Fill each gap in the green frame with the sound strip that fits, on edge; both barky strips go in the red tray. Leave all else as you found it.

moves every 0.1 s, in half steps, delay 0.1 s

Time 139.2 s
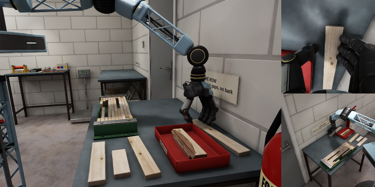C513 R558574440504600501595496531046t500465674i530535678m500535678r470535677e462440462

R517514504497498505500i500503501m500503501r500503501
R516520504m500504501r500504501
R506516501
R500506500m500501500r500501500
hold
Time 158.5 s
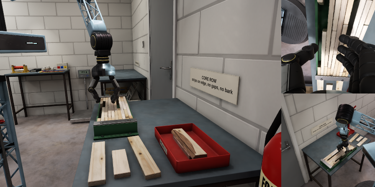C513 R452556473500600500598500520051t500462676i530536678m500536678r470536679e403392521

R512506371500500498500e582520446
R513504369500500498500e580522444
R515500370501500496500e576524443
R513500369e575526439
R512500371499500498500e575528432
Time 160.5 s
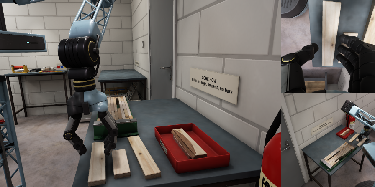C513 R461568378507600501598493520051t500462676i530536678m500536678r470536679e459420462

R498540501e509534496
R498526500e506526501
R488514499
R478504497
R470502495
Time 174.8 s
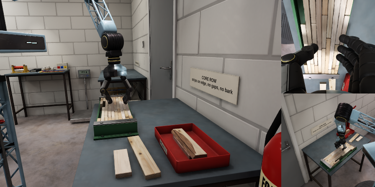C513 R468557470503600500598497518051t500461676i530536678m500536678r470536679e412394516

R519500358e577508431
R519498358e576514427
R519500358e573516424
R519502360500500498500e569518423
R521500361
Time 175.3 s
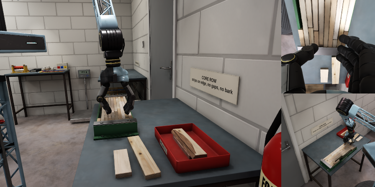C513 R472557432504600501598496518051t500461676i530536678m500536678r470536679e432397497

R519498360
R519500358499500498500
R519502360e556528411
R519506369500500498500e551534412
R516522387e548542417
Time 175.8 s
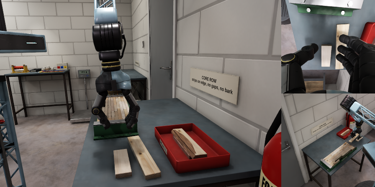C513 R478558392506600501598494518051t500461676i530536678m500536678r470536679e452404468

R514538404e542548426
R508548428499500498500e535554443
R507548448e526546453
R503530472e515528475
Re504510493
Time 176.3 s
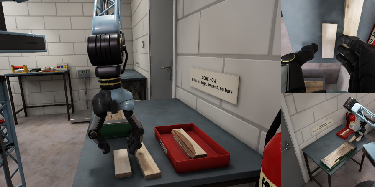C513 R480568375507600501598493518051t500461676i530536678m500536678r470536679e459415454

hold
hold
hold
hold
R500520502
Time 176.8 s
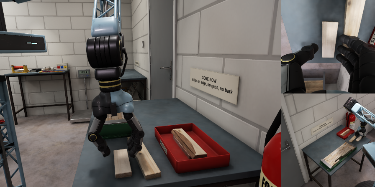C513 R480568374507600501598493518051t500461676i530536678m500536678r470536679e460416453

R500538502
R500540500
R499528498
R486512497
R472504495
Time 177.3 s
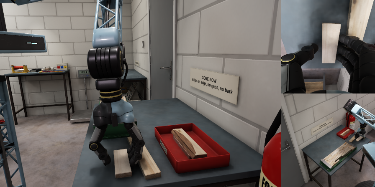C513 R480576375507600501598493518051t500461676i530536678m500536678r470536678e461421452

R467502494
R467502494
R467502494r500500499
R465502493
R467500494
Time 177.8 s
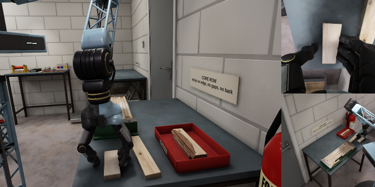C513 R471576373507600501598493518051t500461676i530537678m500536678r470536678e461420449

R470500495e502506500
R488502497501500496500i500499500e502506499
R506502501502500492500e501500494
R508504500501500494500e501500494
R504506499e501502494
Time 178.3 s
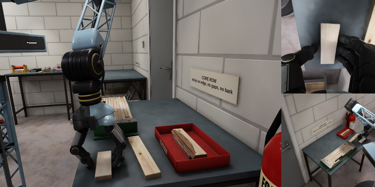C513 R468576372511599502598489518051t500461676i530536678m500536678r470536678e462421448

hold
hold
Rt500500501
hold
R500504500t500501501i500498500m500498500r500499501
Rt500504500i500495500m500495500r500496500
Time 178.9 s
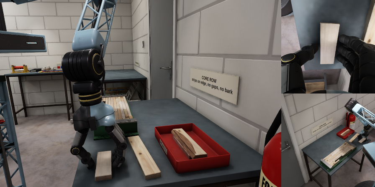C513 R468576372510599502598490518051t500462676i530536678m500536678r470536678e462420447

R500504498500502498500t500508500i500492500m500491500r500492500
Rt500511500i500490500m500489500r500490500
Rt500512500i500488500m500488500r500488500
R502504500500500500500t500501500i500500499m500499500r500501500
R502504500500500502500t500504499i500500499m500499499r500500499
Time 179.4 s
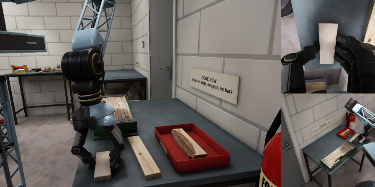C513 R468576372510599502598489517039t500466677i530528679m500528679r470528679e462420447

R506502501499500512500t500507497i500499498m500498498r500499498
R510498502496500524500t500509497i500497499m500496498r500497499
R514494503494500532500i500496499
R516494504494500533500
R516494502494500533500t500507498
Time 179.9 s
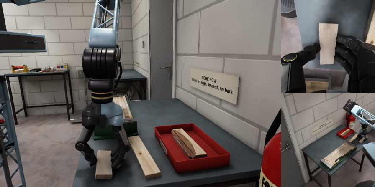C513 R469575373493600499598507517039t500467676i530529678m500529678r470530678e462423452

R514494502493500535500
R514496502493498535500
R514498502493498535500m500496500r500496499
R514500502491500535500t500503500i500499500m500498500r500498500
R514500502491500535500t500502500
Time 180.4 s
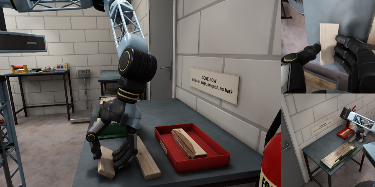C513 R472573373463593494591538517034t500469675i530527677m500527678r470527677e462439463

R514502502494500533500t500503500i500499500m500498500r500499500
R512504501494500533500t500505499i500498500m500497500r500498500
R512504501493500535500i500497500
R510506502494500533500t500506499m500497500r500497500
R506504501495500521500t500506499i500496500m500496499
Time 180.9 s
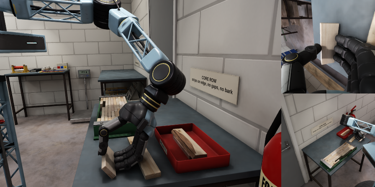C513 R475573374437577489575564514032t500470675i530526678m500526678r470526678e462457463

Rm500496499
R499502498500500502500t500507499i500496499r500497499
Rm500495499
hold
R500502500500500498500t500505498i500497499m500497499r500498499
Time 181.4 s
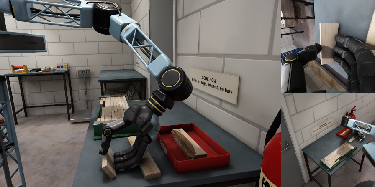C513 R475573374432572488571569513032t500470676i530525678m500525678r470526678e462463461

R502500500502500492500t500502500i500499500m500499500r500499500
R506498501502500486500t500500499i500501500m500501500r500501500
R512496503503500478500t500499500
R514494503504500474500i500503500m500503500r500502500
R514492502505500470500t500501500r500502500
